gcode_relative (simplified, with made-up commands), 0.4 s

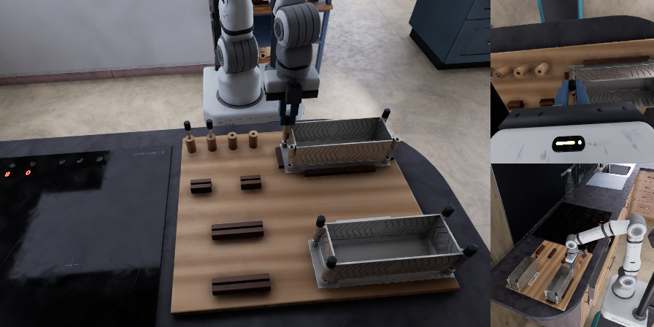R 422 94 116, 1 -1 -100, 0 100 -1, 13. Base. Camera 990 -39 626, -65 3 -76, 8 100 -2

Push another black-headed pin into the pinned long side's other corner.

G91 G1 X0.0 Y0.0 Z-0.5 A0.0 B0.0 C0.0 S29.3
